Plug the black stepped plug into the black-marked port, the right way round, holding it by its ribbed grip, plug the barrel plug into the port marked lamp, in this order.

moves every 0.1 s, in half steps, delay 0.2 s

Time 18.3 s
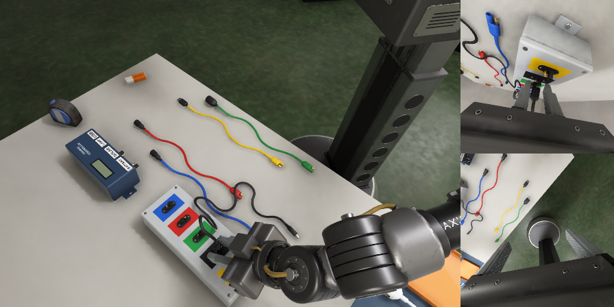C553 R504581432500600500478500598110e534484488 L494646305438570535453502412025e595579300

L499494502499462502500
L499496502500462500500e521492496
L497496500500462500500
L497496500500462500500
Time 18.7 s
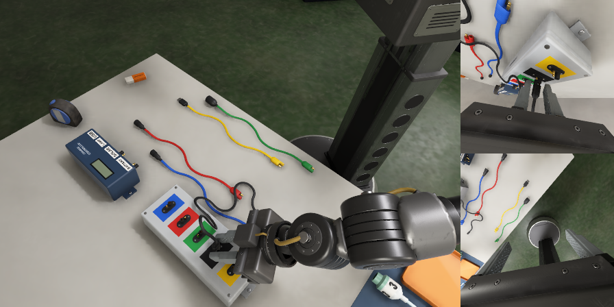C553 R504581432500600500478500598110e534484488 L494645305430570516479502402025e602578299

L499496502500462500500
L500494500498462499500
L498496499498462499496
L497496500498462499500
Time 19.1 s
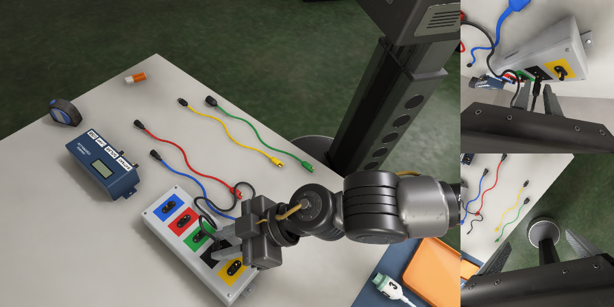C553 R504581432500600500478500598110e534484488 L493644305429570496507502400025e603578299

L497498500498462499500
L497496500500462500500
L498496499500462500500
L498496499500462497500
